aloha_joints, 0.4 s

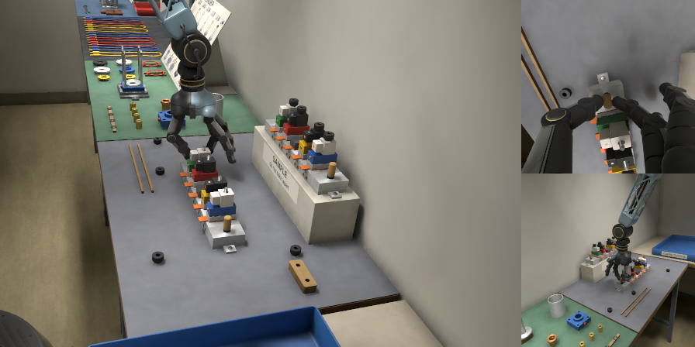R joints 16 40 -3 111 3 25 17, 663 -198 67, 6 -3 -100, 79 -61 7, 13, tips 0 -20 174, 30 95 176, 0 17 177, -30 94 177. Torso joints 530. Camera -73 -1199 681, 62 63 -47, 74 -66 9
[0.275, 0.697, -0.049, 1.936, 0.055, 0.443, 0.296, 0.09, 0.000, -0.020, 0.174, 0.030, 0.095, 0.176, 0.000, 0.017, 0.177, -0.030, 0.094, 0.177, 0.530]

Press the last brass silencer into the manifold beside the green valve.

[0.275, 0.697, -0.049, 1.935, 0.055, 0.443, 0.295, 0.13, 0.000, -0.023, 0.175, 0.030, 0.107, 0.169, 0.000, 0.021, 0.177, -0.030, 0.107, 0.170, 0.529]
